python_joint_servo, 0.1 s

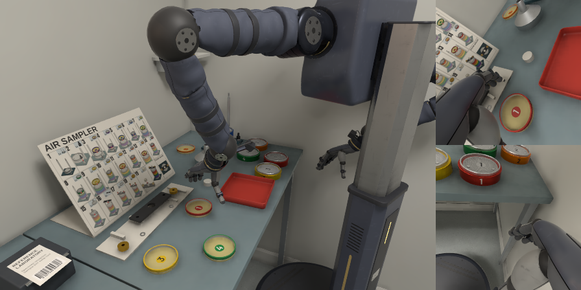R joints -57 25 -6 115 25 -18 15, 150 -201 -13, -7 37 -93, 100 -3 -8, 96, tips 15 -12 123, 21 106 124, 4 106 125, -13 107 122, -28 104 102. L joints -10 95 -71 126 -48 -38 125, 218 384 84, 0 0 -100, -99 12 0, 96, tips 15 30 112, 21 -124 112, 4 -124 113, -12 -125 110, -29 -121 89. Torso joints 845. Camera -404 827 572, 73 -56 -40, -61 -79 -1
right.servo_j([-0.998, 0.434, -0.113, 2.003, 0.444, -0.314, 0.263])
right.gripper.move(0.096)
right.move_thumb(0.015, -0.012, 0.123)
right.move_index(0.021, 0.106, 0.124)
right.move_middle(0.004, 0.106, 0.125)
right.move_ring(-0.013, 0.107, 0.122)
right.move_little(-0.028, 0.104, 0.102)
left.servo_j([-0.171, 1.651, -1.242, 2.196, -0.841, -0.672, 2.188])
left.gripper.move(0.096)
left.move_thumb(0.015, 0.030, 0.112)
left.move_index(0.021, -0.124, 0.112)
left.move_middle(0.004, -0.124, 0.113)
left.move_ring(-0.012, -0.125, 0.110)
left.move_little(-0.029, -0.121, 0.089)
torso.move(0.845)

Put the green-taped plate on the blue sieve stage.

left.servo_j([-0.237, 1.681, -1.353, 2.141, -1.112, -0.751, 2.426])
left.move_index(0.021, -0.123, 0.112)
left.move_ring(-0.012, -0.125, 0.109)
